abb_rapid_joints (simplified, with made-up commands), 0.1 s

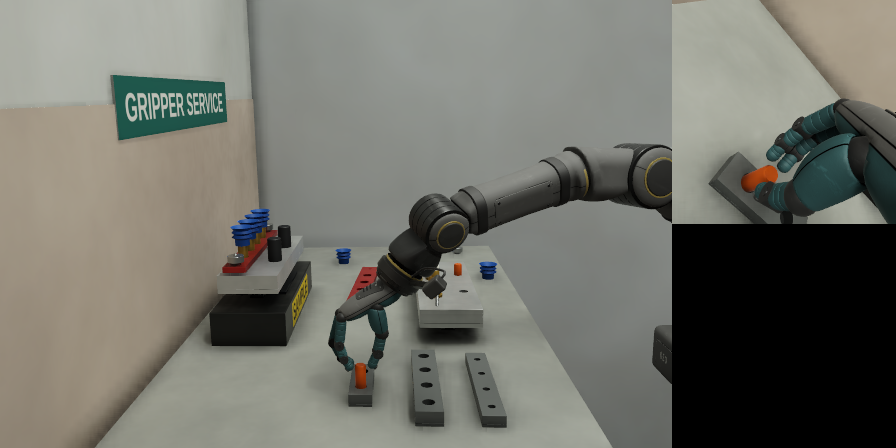R joints -18 54 2 51 -20 42 30, 675 194 56, 0 0 -100, 100 0 0, 18, tips 13 24 105, 20 55 106, 6 55 106. Torso joints 488. Base. Camera 626 1023 413, 9 -98 -20, -100 -9 -3
MoveAbsJ [-18.5,53.5,2.4,50.8,-20.4,41.7,30.3], v10, fine, tool0;
g_MoveTo 18.5;
Set_thumb [12.6,24.0,104.8];
Set_index [20.0,55.0,105.7];
Set_middle [5.8,55.1,105.7];
Set_torso [488.2];
Set_base [0.0,0.0,0.0];

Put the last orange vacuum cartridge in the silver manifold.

MoveAbsJ [-18.6,54.1,2.1,51.7,-20.6,40.3,30.8], v80, fine, tool0;
g_MoveTo 8.6;
Set_thumb [12.6,29.0,104.8];
Set_index [20.0,49.0,105.7];
Set_middle [5.8,49.1,105.7];
Set_base [0.0,0.2,0.0];
